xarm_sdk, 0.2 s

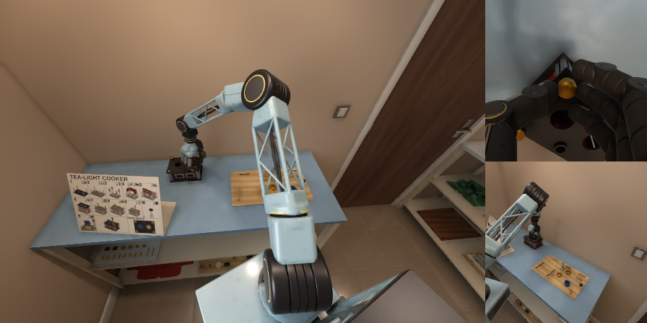R 793 63 998, -4 6 -100, -33 94 7, 18, tips 0 -21 176, 30 15 177, 0 21 178, -30 14 176. Base. Camera 13 165 1758, 63 -33 -70, -46 -89 0
arm.set_servo_cartesian([793.4, 63.0, 997.6, 176.3, -1.0, -160.7])
arm.set_gripper_position(103)
arm.move_thumb(0.0, -20.8, 176.0)
arm.move_index(30.3, 15.0, 176.5)
arm.move_middle(0.0, 20.9, 178.4)
arm.move_ring(-30.3, 14.2, 176.4)
base.move(0.0, 0.0, 0.0)

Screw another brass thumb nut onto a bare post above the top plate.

arm.set_servo_cartesian([792.0, 61.8, 998.4, 176.3, -1.0, -185.7])
arm.set_gripper_position(18)
arm.move_thumb(0.0, -11.9, 173.0)
arm.move_index(30.3, 14.3, 176.3)
arm.move_middle(0.0, 11.9, 175.5)
arm.move_ring(-30.3, 14.0, 176.3)
